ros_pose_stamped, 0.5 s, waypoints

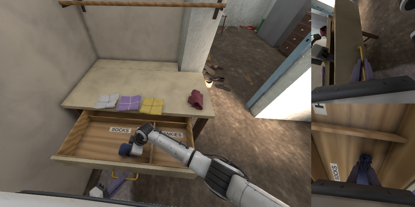R 380 169 663, 0 37 -93, -100 0 0, 28. L 239 177 658, 73 -41 -55, -61 -1 -79, 11. Base. Head 6 49. Camera 149 8 1355, 66 7 -75, 10 -100 0
right_pose: {position: {x: 0.3801, y: 0.1687, z: 0.6631}, orientation: {x: -0.694, y: 0.694, z: 0.135, w: 0.133}}
right_gripper: {position: 0.0279}
left_pose: {position: {x: 0.2391, y: 0.1769, z: 0.6579}, orientation: {x: -0.556, y: 0.682, z: -0.442, w: 0.171}}
left_gripper: {position: 0.0107}
base: {forward: 0.0000, left: 0.0000, turn_left: 0.000}
head: {pan: 0.099, tilt: 0.850}

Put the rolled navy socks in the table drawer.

right_pose: {position: {x: 0.3796, y: 0.1689, z: 0.6636}, orientation: {x: -0.697, y: 0.692, z: 0.133, w: 0.136}}
right_gripper: {position: 0.0534}
left_pose: {position: {x: 0.2298, y: 0.1807, z: 0.6589}, orientation: {x: -0.556, y: 0.685, z: -0.439, w: 0.169}}
left_gripper: {position: 0.0000}
